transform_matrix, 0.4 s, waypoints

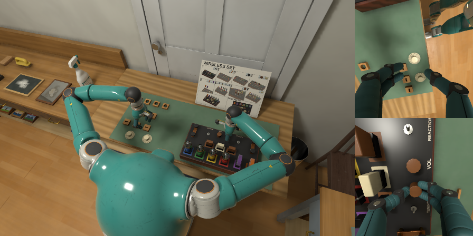R 460 -248 95, 1 0 -100, 100 1 1, 15, tips 0 -15 145, 12 16 146, -12 17 146. L 329 195 214, -1 0 -100, -97 25 1, 42, tips 0 30 145, 12 -29 147, -12 -29 147. Base. Camera -133 -262 1118, 50 27 -82, 36 -93 -8
right matrix: -0.007 1.000 0.012 0.460 1.000 0.007 0.005 -0.248 0.005 0.012 -1.000 0.095; gripper: 0.015; thumb: 0.000 -0.015 0.145; index: 0.012 0.016 0.146; middle: -0.012 0.017 0.146
left matrix: -0.250 -0.968 -0.010 0.329 -0.968 0.250 0.005 0.195 -0.002 0.011 -1.000 0.214; gripper: 0.042; thumb: 0.000 0.030 0.145; index: 0.012 -0.029 0.147; middle: -0.012 -0.029 0.147
base: 0.000 0.000 0.000

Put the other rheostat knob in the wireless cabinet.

right matrix: -0.007 1.000 0.011 0.460 1.000 0.007 0.004 -0.248 0.004 0.011 -1.000 0.083; gripper: 0.000; thumb: 0.000 0.013 0.129; index: 0.012 -0.009 0.135; middle: -0.012 -0.007 0.135
left matrix: -0.258 -0.966 -0.010 0.330 -0.966 0.258 0.001 0.195 0.001 0.010 -1.000 0.214; thumb: 0.000 0.030 0.146
